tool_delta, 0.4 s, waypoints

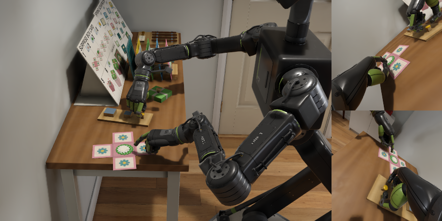R -83 800 1277, -1 100 -4, -22 -4 -98, 16, tips 17 25 106, 17 69 107, 6 43 74, -10 40 66, -22 39 60. L -36 812 1043, -34 94 8, 92 35 -20, 0, tips 33 -78 95, 29 -109 122, 5 -40 64, -10 -38 58, -22 -37 55. Base. Camera 1626, 1 52 85, 100 -2 0

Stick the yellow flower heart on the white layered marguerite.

R500500502500500500493t500505500i500495500m500500499r500500500l500500500 L500500500t500500500i500501500m500500500r500500500l501500500 B500500500
